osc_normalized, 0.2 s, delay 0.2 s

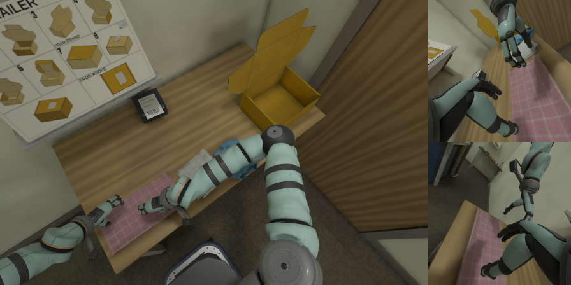R 386 -63 112, 5 7 -100, 48 87 9, 61, tips 13 2 105, 18 76 106, 3 77 106. L 463 55 112, 5 -8 -100, -46 88 -9, 61, tips 12 -2 104, 18 -76 105, 3 -76 105. Base. Camera 196 -133 897, 32 -28 -91, -60 -80 3

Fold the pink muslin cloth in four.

[0.002, 0.067, 0.003, -0.023, 0.025, 0.134, -0.52, 0.000, 0.000, 0.000, 0.000, 0.000, 0.000, 0.000, 0.000, 0.000, 0.048, -0.079, 0.002, 0.012, 0.015, -0.134, -0.53, 0.000, 0.000, 0.000, 0.000, 0.000, 0.000, 0.000, 0.000, 0.000, 0.000, 0.000, 0.000]
